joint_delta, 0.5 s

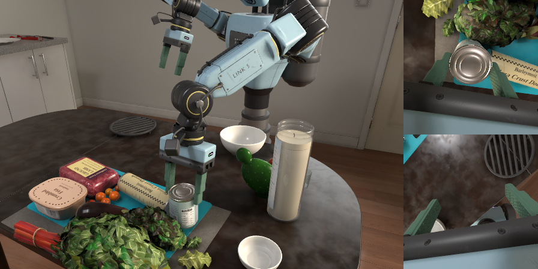R joints 121 4 -100 98 100 -76 84, 406 72 258, 33 5 -94, 14 -99 0, 110. L joints -62 131 26 67 121 -54 36, 528 523 88, 14 9 -99, 58 -82 1, 64. Torso joints 186. Camera 704 1031 483, -36 -83 -43, -92 40 0

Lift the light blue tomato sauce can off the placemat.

R488370423581234594720500 L647510456626480456579490 T499
